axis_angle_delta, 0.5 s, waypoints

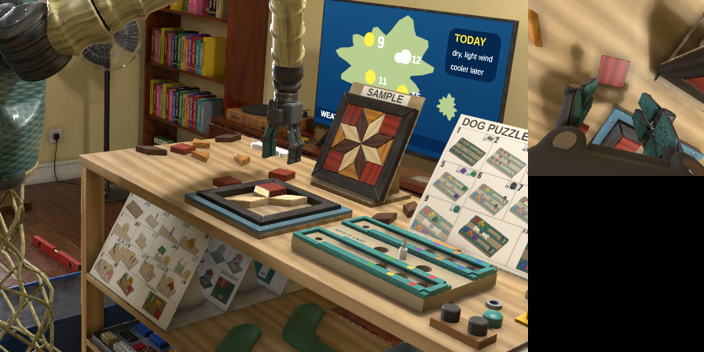R 752 -316 977, -1 0 -100, 12 -99 0, 70. Base. Camera -739 -1576 1486, 72 64 -28, 68 -73 7

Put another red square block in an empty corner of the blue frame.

position: 3.2 2.0 -1.7; rotation: -0.06 -0.13 0.99 4.0
base: 0.0 0.0 0.0
